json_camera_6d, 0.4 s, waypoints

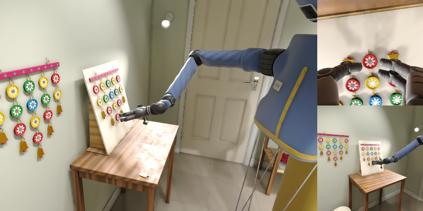R -235 73 1356, -93 22 30, -27 14 -95, 38, tips 0 -31 158, 15 30 160, -15 30 160. Base. Camera 720, 6 -94 -35
{"arm": {"position": [-0.235, 0.073, 1.356], "rotation": [0.248, 0.966, 0.073, -0.275, 0.142, -0.951], "gripper": 0.038, "thumb": [0.000, -0.031, 0.158], "index": [0.015, 0.030, 0.160], "middle": [-0.015, 0.030, 0.160]}, "base": [0.000, 0.000, 0.000]}

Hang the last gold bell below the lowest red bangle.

{"arm": {"position": [-0.189, 0.081, 1.319], "rotation": [0.367, 0.926, 0.085, -0.274, 0.195, -0.942], "gripper": 0.033, "thumb": [0.000, -0.028, 0.157], "index": [0.015, 0.027, 0.158], "middle": [-0.015, 0.027, 0.158]}, "base": [0.000, 0.000, 0.000]}
